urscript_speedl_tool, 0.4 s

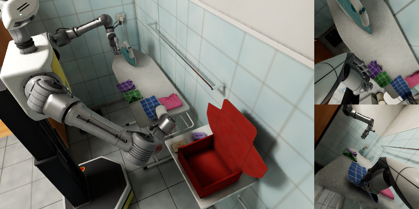R -47 942 865, -11 87 47, -19 -48 85, 0, tips 17 41 135, 26 54 136, 6 53 136, -12 52 132. L -327 738 1343, 36 38 -86, 15 -93 -34, 22, tips 15 -31 134, 25 -69 136, 7 -70 135, -11 -70 131. Base. Camera 999, -4 70 71, 100 6 0

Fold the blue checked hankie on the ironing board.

speedl(in_tool([-0.005, -0.008, -0.037, 0.01, 0.04, -0.08]), a=5) # right
rq_move(255) # right
set_thumb([0.000, 0.000, 0.000]) # right
set_index([0.000, 0.000, 0.000]) # right
set_middle([0.000, 0.000, 0.000]) # right
set_ring([0.000, 0.000, 0.000]) # right
speedl(in_tool([0.000, 0.000, 0.000, 0.00, 0.00, 0.00]), a=5) # left
rq_move(201) # left
set_thumb([0.000, 0.000, 0.000]) # left
set_index([0.000, 0.000, 0.000]) # left
set_middle([0.000, 0.000, 0.000]) # left
set_ring([0.000, 0.000, 0.000]) # left
set_base([0.000, 0.000, 0.000])
